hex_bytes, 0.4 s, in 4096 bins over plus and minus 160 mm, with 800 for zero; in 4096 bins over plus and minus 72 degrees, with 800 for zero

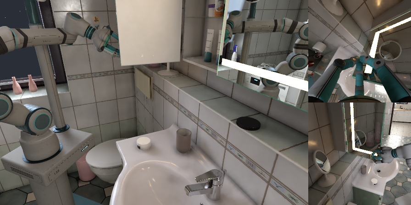R -146 180 1013, 85 53 3, 30 -42 -86, 0, tips 0 -9 179, 8 5 180, -9 5 179. Camera 1500, -1 41 91, 100 2 0

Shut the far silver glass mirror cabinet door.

66FC0D92A84C82A7C8FFF8007F17F7800800800800800800
